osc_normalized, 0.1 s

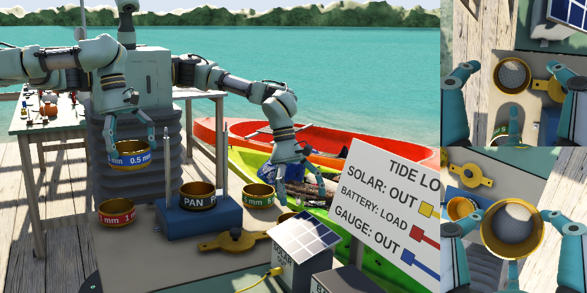R 534 -101 261, 28 10 -95, -16 -98 -15, 100, tips 0 -61 147, 50 27 147, -49 27 147. L 663 308 120, 38 3 -93, 54 -82 19, 122, tips 0 70 147, 60 -35 147, -60 -34 147. Base. Camera 1502 -247 579, -88 36 -31, 38 93 0

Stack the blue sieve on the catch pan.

[-0.022, 0.079, 0.121, -0.003, -0.011, -0.063, -0.19, 0.000, 0.000, 0.000, 0.000, 0.000, 0.000, 0.000, 0.000, 0.000, 0.000, 0.000, 0.000, 0.000, 0.000, 0.000, -0.73, 0.000, 0.000, 0.000, 0.000, 0.000, 0.000, 0.000, 0.000, 0.000, 0.000, 0.000, 0.000]
